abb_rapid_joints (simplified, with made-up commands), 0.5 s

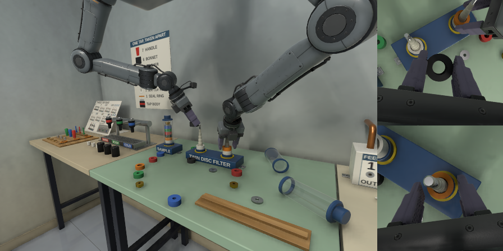R joints 6 31 -67 91 0 -38 -146, 330 -51 889, 41 33 -85, 64 -77 1, 52. L joints -6 42 -61 118 4 -50 -152, 269 74 993, 41 -34 -85, -64 -77 0, 39. Torso joints 701. Base. Camera -367 -381 1130, 78 60 -19, 60 -80 -4
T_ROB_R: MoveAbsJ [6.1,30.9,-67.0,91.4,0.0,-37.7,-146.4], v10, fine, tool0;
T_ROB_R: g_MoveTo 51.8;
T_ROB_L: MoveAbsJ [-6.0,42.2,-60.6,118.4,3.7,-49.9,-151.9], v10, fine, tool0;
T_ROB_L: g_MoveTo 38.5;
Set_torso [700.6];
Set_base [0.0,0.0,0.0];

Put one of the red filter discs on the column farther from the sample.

T_ROB_R: MoveAbsJ [0.2,39.1,-69.4,93.8,6.4,-30.2,-147.6], v200, fine, tool0;
T_ROB_L: MoveAbsJ [-0.8,32.0,-61.0,113.5,0.9,-55.8,-152.3], v150, fine, tool0;
T_ROB_L: g_MoveTo 28.5;
